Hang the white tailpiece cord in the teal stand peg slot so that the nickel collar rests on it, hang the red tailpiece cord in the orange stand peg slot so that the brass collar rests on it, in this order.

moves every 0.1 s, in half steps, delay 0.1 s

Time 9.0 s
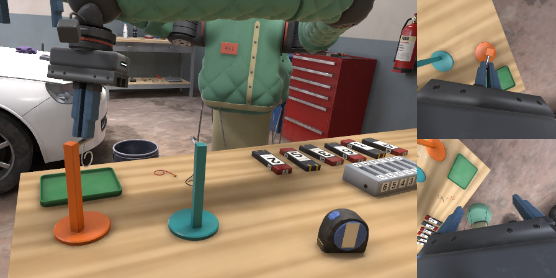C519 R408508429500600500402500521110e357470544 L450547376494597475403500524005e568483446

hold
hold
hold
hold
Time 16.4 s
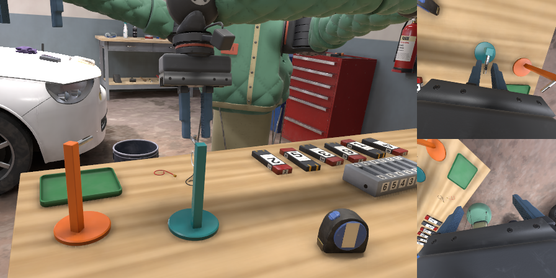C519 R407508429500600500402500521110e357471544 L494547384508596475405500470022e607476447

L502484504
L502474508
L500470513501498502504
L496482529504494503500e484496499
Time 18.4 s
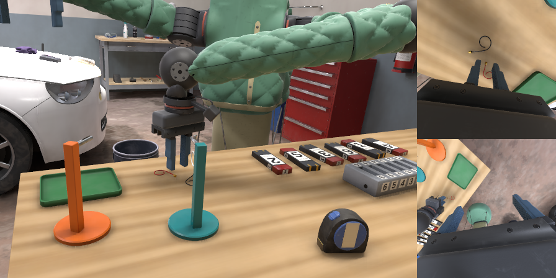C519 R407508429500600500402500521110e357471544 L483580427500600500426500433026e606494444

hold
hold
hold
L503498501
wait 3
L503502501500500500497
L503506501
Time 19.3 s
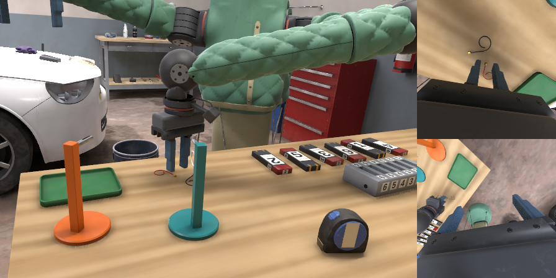C519 R407508429500600500402500521110e357471544 L483581427500600500426500433026e606495443

L503516501
L503520501500500500497
L503520501
L501514502e486512498
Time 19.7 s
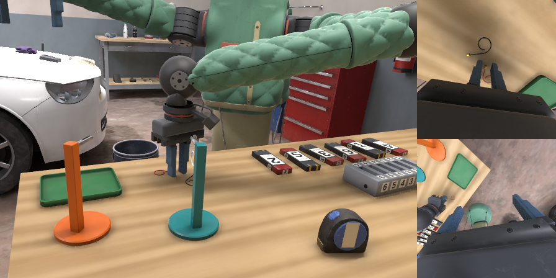C519 R407508429500600500402500521110e357471544 L483584426500600500426500433020e605496443

L502508504
L502504504
hold
L503498501501500502497
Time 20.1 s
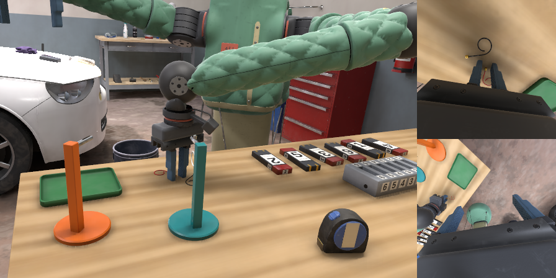C519 R407508429500600500402500521110e357471544 L483587427500600500426500433020e605497443

hold
L503498501500500500500
L503498501500500500497
hold
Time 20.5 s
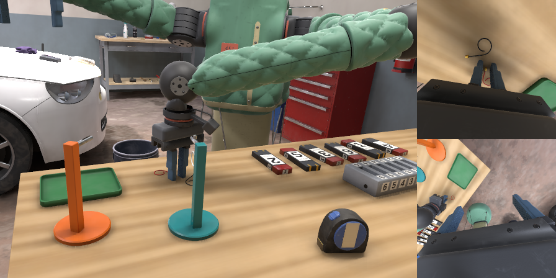C519 R407508429500600500402500521110e357471544 L483586427500600500426500433015e605497443

L503498501500500500497
hold
L503498501500500500497
hold
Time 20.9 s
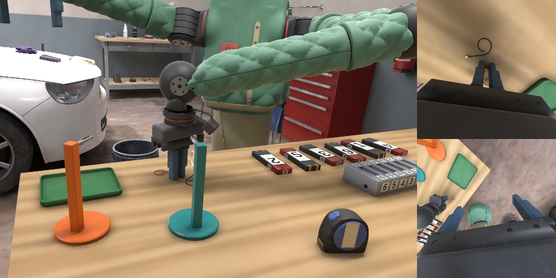C519 R407508429500600500402500521110e357471544 L483586427500600501426500433008e605497443

L501498502500500500497
hold
hold
hold
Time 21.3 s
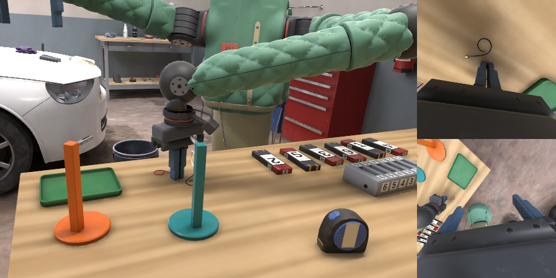C519 R408508429500600500402500521110e357471544 L483586426500600501426500433005e605497443

hold
L503498501498500501507
hold
hold
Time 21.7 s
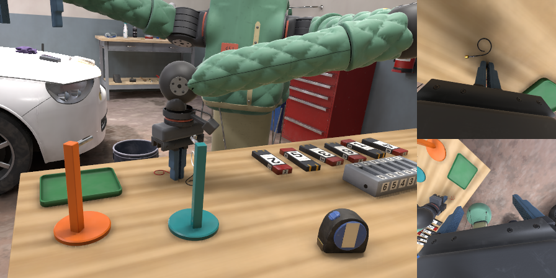C519 R407508429500600500402500521110e357471544 L483586426500600500426500433005e605497443

hold
hold
hold
hold
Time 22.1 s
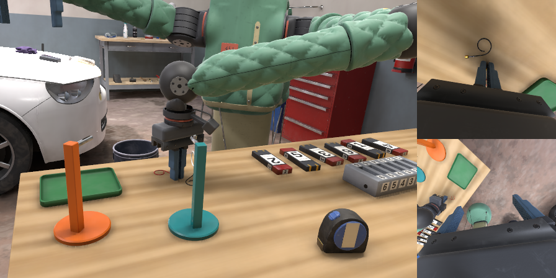C519 R407508429500600500402500521110e357471544 L483586426500600500426500433005e605497443

hold
L504490503
L503480501
L500468496497504499500
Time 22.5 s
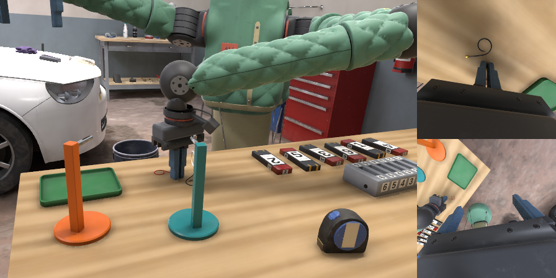C519 R407508429500600500402500521110e357471544 L484586426500600500426500433005e605497443

L497464490492506497500
L491462482484512494500
L483462475477516493500
L478464468471520494500
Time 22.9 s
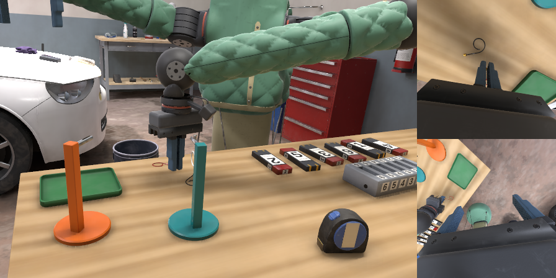C519 R407508429500600500402500521110e357471544 L482579423502600492422497438005e603492444

L476464465468522493500
L476464465465522492500
L478464464465522492500
L476466465467522491500
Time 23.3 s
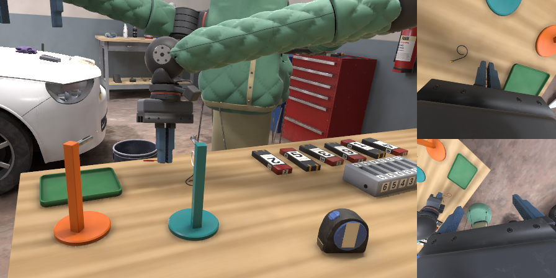C519 R407508429500600500402500521110e357471544 L477572416504595470413488452005e597484444

L476464465467522491500
L474464464465522492500e454470506
L475462466465524492500
L476462467467522491500
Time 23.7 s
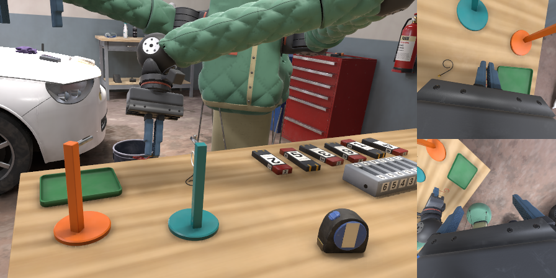C519 R407508429500600500402500521110e357471544 L471566408503585447406485470005e590476446

L474462468467522491500
L473462466467522491500
L473462466468522493500
L473460466468522493500
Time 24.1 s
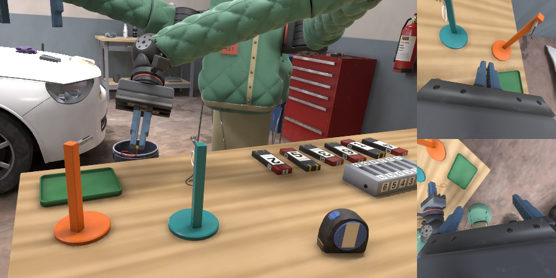C519 R407508429500600500402500521110e357471544 L465559401498571429402486489005e583469448

L474460468465524492500
L473462471465524492500
L475462470467522491500
L472462469470522492500
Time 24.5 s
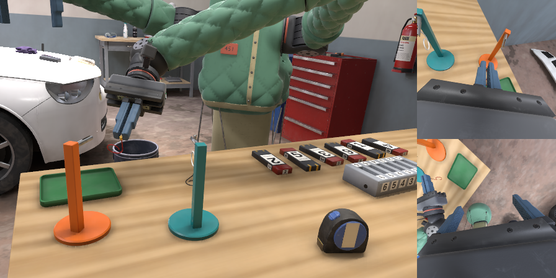C519 R407508429500600500402500521110e357471544 L459551394488552416401491508005e579465450

L475464472472520493500
L479470475476516496500
L485478474481512498500
L491486477490506498500
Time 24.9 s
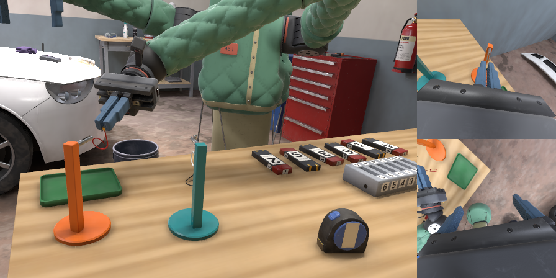C519 R407508429500600500402500521110e357471544 L454545388479537409402498522005e576462451

L495492480
L497494488
L498496492498500501500
L501496497
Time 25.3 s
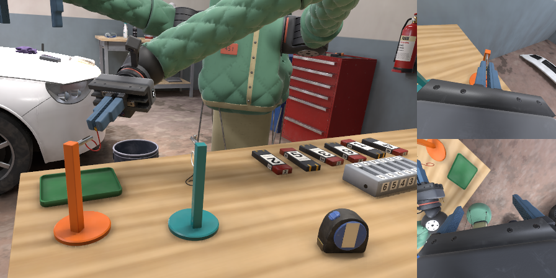C519 R407508429500600500402500521110e357471544 L452544384478535409403500523005e575463451

hold
hold
hold
hold
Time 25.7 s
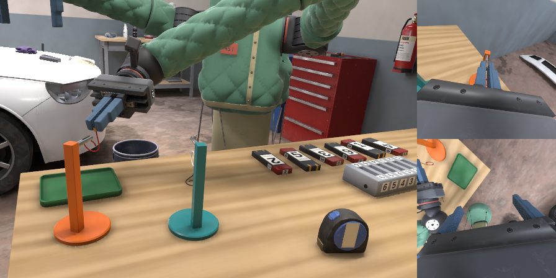C519 R407508429500600500402500521110e357471544 L452544384478534409403500523005e574463451

hold
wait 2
L503496501
L502496499500502500500
L500496496
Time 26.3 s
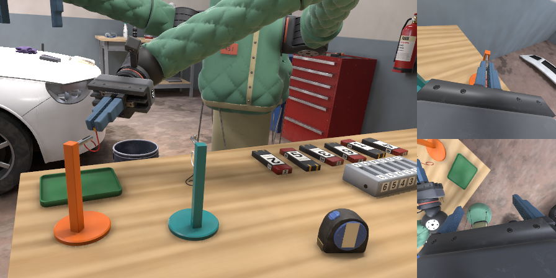C519 R407508429500600500402500521110e357471544 L452544384478534409403500523005e574463451

L500496491
L498496487502500499500
L498496486
L497496484
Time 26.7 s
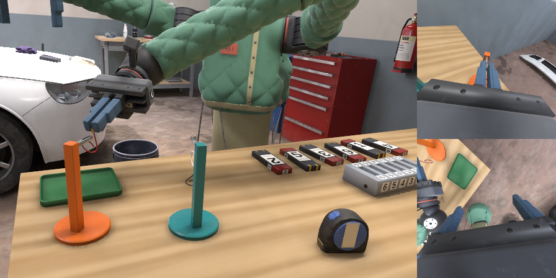C519 R407508429500600500402500521110e357471544 L451544382477534409403500524005e574463451

L499496483
L498498487
L500500491
L502502495
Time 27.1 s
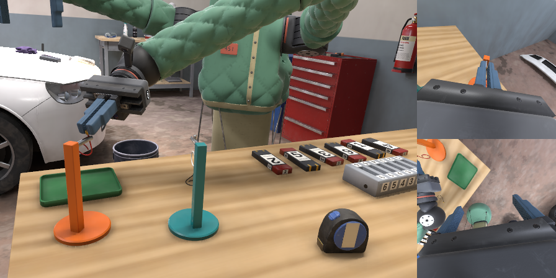C519 R407508429500600500402500521110e357471544 L450544378477535409403500524005e573464450

L503502496
hold
hold
hold
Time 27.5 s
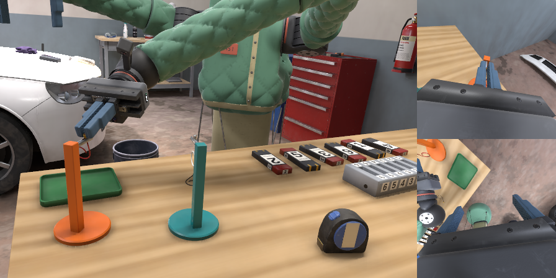C519 R407508429500600500402500521110e357471544 L450545377477535409403500524005e573465450

hold
L503496501500500500517
hold
hold
hold
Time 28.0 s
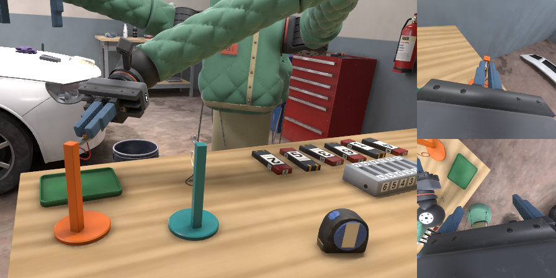C519 R407508429500600500402500521110e357471544 L450545377477535409403500524020e573465450

L503494505
L503490507e487506500
L505482511e489500501
L506474517e494498501
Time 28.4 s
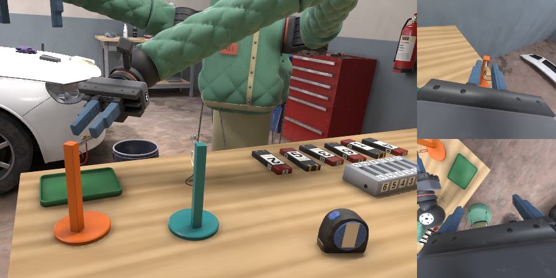C519 R407508429500600500402500521110e357471544 L450545377477535409403500524022e573464450

L508464527498500501540e500488504
L511454537498500501540
L515444550500500500540
L519434562500500500540
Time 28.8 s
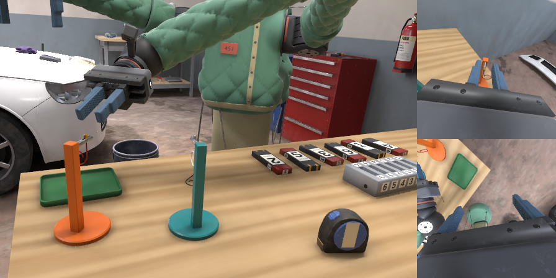C519 R407508429500600500402500521110e357471544 L451538382477534409403500524035e575459452

L518432565500500500540
L517442558500500500535
L512454548
L508468531
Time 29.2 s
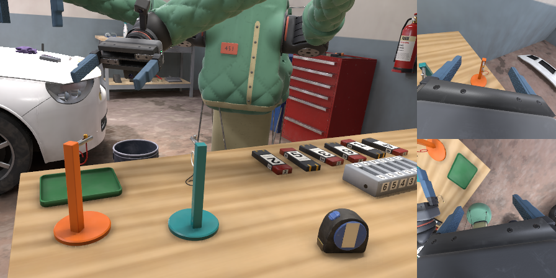C519 R407508429500600500402500521110e357471544 L455526394477534409403500525110e580449456

L506480517
hold
hold
hold
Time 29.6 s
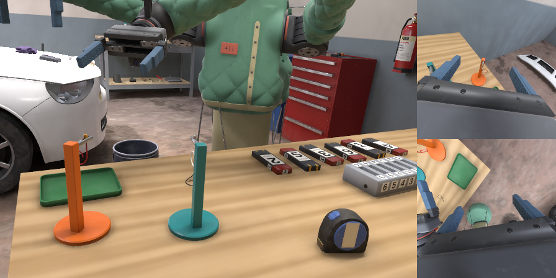C519 R407508429500600500402500521110e357471544 L455522399477534409403500525110e582445457

hold
L504496503
hold
hold
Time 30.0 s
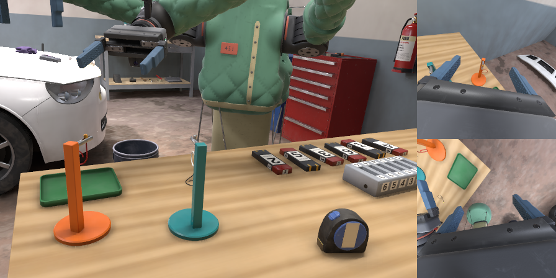C519 R407508429500600500402500521110e357471544 L456522399477534409403500525110e582445457

hold
hold
hold
hold
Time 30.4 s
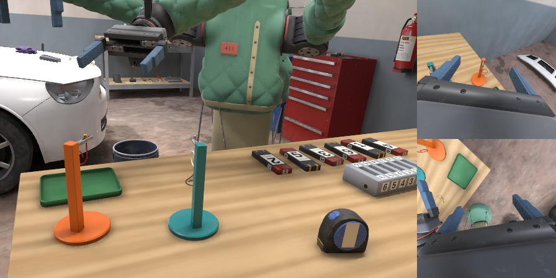C519 R407508429500600500402500521110e357471544 L456522399477534409403500525110e582445457

done
